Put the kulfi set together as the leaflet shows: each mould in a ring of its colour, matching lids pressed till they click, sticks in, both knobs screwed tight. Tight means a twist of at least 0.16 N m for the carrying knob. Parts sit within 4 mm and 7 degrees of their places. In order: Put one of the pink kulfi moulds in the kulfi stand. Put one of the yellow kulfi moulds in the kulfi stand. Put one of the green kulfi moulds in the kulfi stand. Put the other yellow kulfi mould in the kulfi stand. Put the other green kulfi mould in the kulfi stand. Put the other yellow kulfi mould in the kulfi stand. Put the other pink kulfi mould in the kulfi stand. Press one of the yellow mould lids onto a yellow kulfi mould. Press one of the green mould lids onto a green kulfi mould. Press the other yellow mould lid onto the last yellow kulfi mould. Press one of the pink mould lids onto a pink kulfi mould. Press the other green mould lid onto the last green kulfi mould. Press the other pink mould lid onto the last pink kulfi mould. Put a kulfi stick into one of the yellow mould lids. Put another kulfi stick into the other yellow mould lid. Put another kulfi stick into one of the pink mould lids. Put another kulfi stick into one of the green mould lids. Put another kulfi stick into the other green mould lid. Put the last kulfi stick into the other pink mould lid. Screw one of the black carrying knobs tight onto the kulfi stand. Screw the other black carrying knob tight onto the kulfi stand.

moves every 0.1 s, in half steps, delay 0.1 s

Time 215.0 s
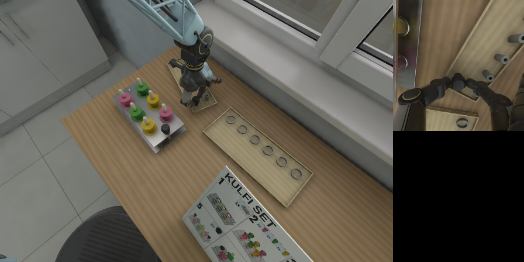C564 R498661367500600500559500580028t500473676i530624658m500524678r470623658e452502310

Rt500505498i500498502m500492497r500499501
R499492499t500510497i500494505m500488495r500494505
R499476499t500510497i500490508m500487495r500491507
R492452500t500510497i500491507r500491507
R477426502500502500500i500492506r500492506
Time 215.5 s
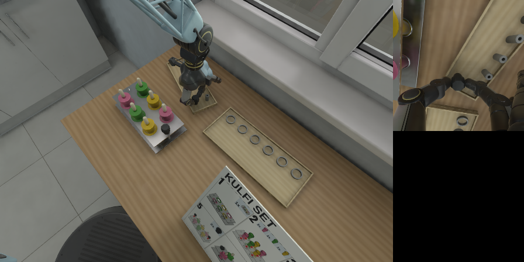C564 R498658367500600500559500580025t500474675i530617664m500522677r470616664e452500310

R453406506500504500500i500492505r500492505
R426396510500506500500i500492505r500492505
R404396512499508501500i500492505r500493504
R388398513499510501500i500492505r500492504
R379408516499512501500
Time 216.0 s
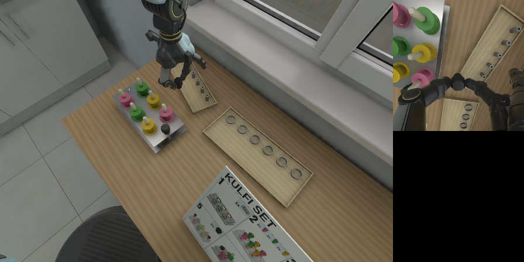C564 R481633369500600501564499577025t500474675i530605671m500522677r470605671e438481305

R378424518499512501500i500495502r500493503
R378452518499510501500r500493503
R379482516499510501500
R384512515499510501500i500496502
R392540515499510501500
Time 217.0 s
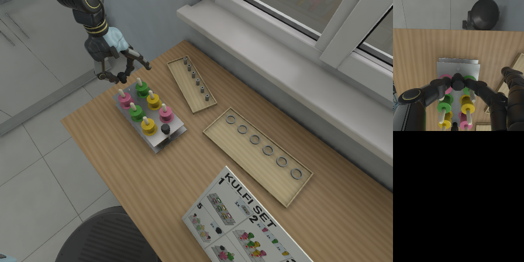C564 R432637376500600500574500567025t500474675i530595676m500522677r470595676e406473311

hold
hold
hold
R500500500500502500500
R500504500
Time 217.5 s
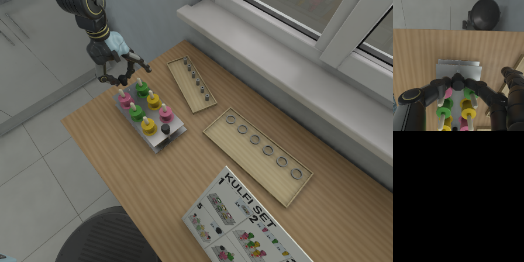C564 R431639376500600500574500567025t500474675i530595676m500522677r470595676e407475313

R501516501
R501530501
R501534501
R501530501500502497500
R501522501
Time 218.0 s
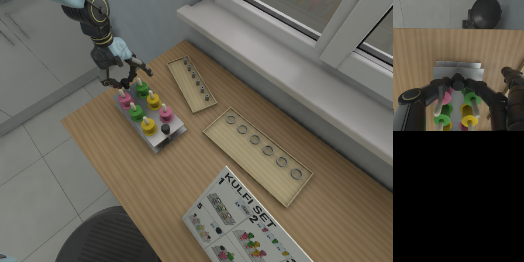C564 R432645376500600500575500566025t500474675i530595676m500522677r470595676e408479316

R500518500500500500500
R501510499
hold
hold
Rt500507498m500491498
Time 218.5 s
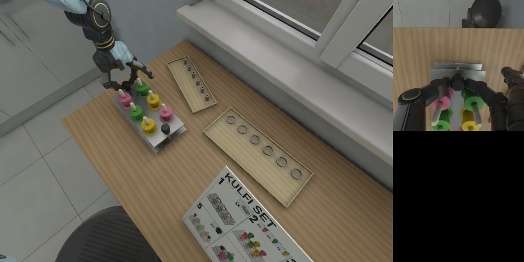C564 R432648377500600500575500566025t500473675i530595676m500522677r470595676e408481318

Rt500502499m500497499
Rt500499500m500501500
hold
R501500501t500499500m500501500
R507500510
R510500521
R506500533e510514507
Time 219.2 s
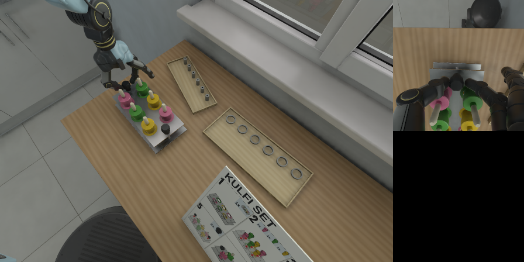C564 R432648377500600500575500566031t500469676i530595676m500523677r470595676e408482318

R496500537t500505499e503514509
R470502504t500508498e484496501
R448502464t500510498e469478491
R471498456t500505499i500505497m500501500r500505498e485478487
R513498473t500501500i500516491m500502500r500515492
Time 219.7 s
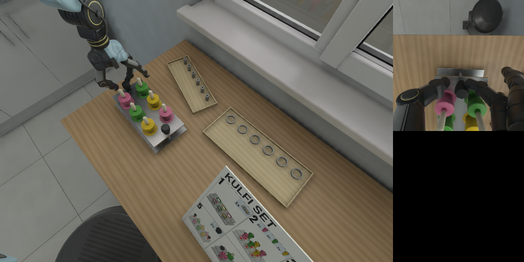C564 R426648377500600500575499566032t500472675i530595676m500527678r470595676e406482318

R534502472m500496499r500515492
R533500465t500499501m500493499r500512493
R536498491m500492498r500505497
R541500525m500491498
R519502537t500499500i500503498m500495499r500502498
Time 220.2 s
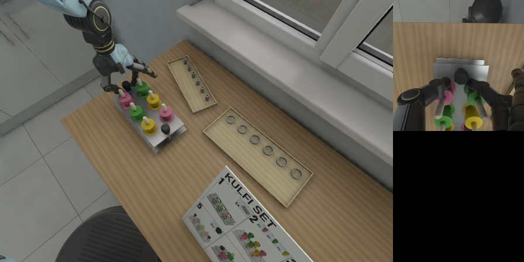C564 R434648374500600500575499566031t500472676i530611668m500526678r470611668e410480316

R488500534i500507495m500501501r500507495
R479498542t500504499
R482502542t500508498
R467500504t500510498m500502500
R450500462t500511498
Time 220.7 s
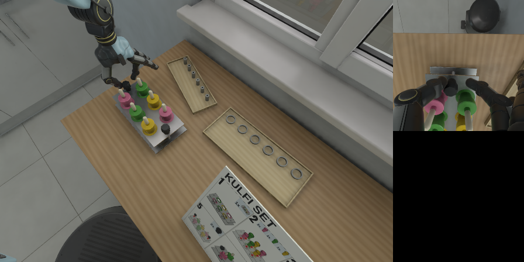C564 R431648382500600500575500566036t500466677i530617663m500525678r470617663e409484319

R471498458t500505499i500502499r500502499
R512498475t500499500i500504497r500504497
R533502474
R532500467m500494499
R536500491m500492498
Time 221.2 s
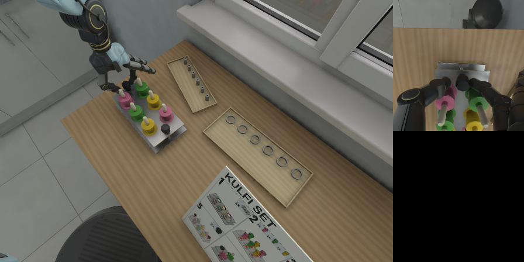C564 R430648374501600500575499566037t500472675i530620662m500532679r470621660e407480317

R541500525m500491498
R521502539i500503497m500496499r500501499
R489500532i500505496m500501500r500502498
R479498542i500503497m500502501
R482502542t500508499m500502501
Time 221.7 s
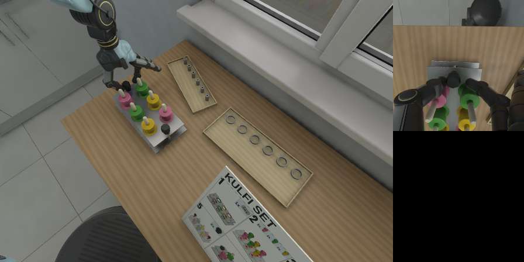C564 R433648378500600500575500566037t500465677i530619662m500525677r470622659e411482318

R467500504t500509499i500503497
R450500462t500510498i500503498
R471498456t500505499i500503498
R512498475t500501500i500505496r500501499
R533502474t500498500i500504496
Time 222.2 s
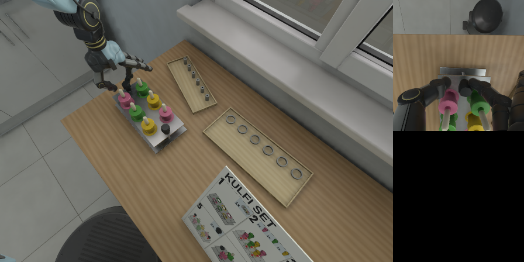C564 R426648376501600501575499566036t500473675i530621661m500532679r470623658e405481318

R532502467m500494498
R536500491i500502498m500493498
R541500525m500492497
R521500539m500496499
R489500532m500500501
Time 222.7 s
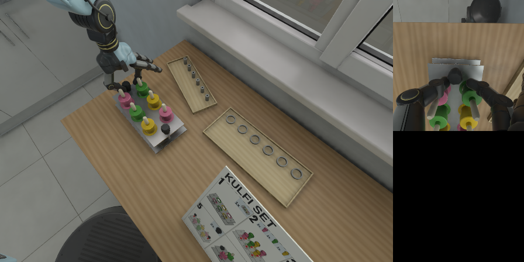C564 R436648376500600500575500566034t500468676i530624657m500525677r470624657e411481316

R479500542m500502501
R482502542t500508499
R467500504t500509499
R450498462t500510498
R471498456t500505499
